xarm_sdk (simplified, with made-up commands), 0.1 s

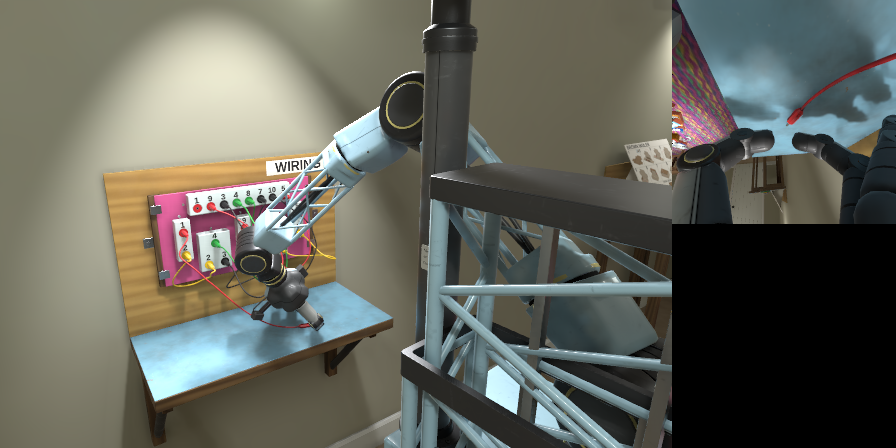R 79 729 775, 56 9 -82, 3 99 13, 20, tips 0 -24 157, 30 124 158, 0 20 159, -30 124 158. Base. Camera -499 -143 1342, 58 76 -29, 79 -61 -1
arm.set_servo_cartesian([78.7, 728.9, 775.0, 171.2, 33.6, 173.5])
arm.set_gripper_position(114)
arm.move_thumb(0.0, -23.8, 157.4)
arm.move_index(30.3, 124.0, 157.7)
arm.move_middle(0.0, 20.0, 158.9)
arm.move_ring(-30.3, 123.6, 158.0)
base.move(0.0, 0.0, 0.0)

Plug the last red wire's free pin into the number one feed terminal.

arm.set_servo_cartesian([80.6, 745.4, 764.8, 173.7, 34.1, 168.9])
arm.set_gripper_position(105)
arm.move_thumb(0.0, -23.8, 158.4)
arm.move_index(30.3, 125.0, 156.7)
arm.move_middle(0.0, 21.0, 159.9)
arm.move_ring(-30.3, 124.6, 157.0)
base.move(0.1, 0.0, 0.0)
